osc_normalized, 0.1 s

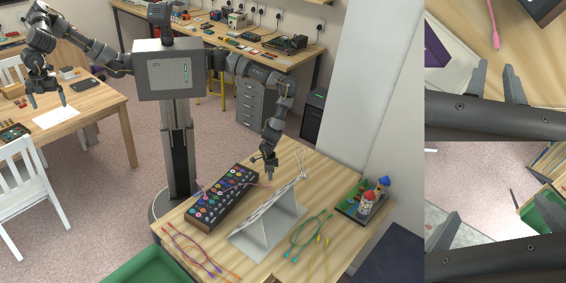R 372 -512 1388, 0 0 -100, 0 100 0, 110. L 418 482 887, 4 14 -99, -97 26 0, 24. Base. Camera 1636 54 2115, -78 8 -62, 11 99 -2

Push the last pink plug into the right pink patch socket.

[0.000, 0.000, 0.000, 0.000, 0.000, 0.000, -1.00, -0.002, 0.002, -0.040, 0.000, 0.000, 0.000, 0.56, 0.000, 0.000, 0.000]
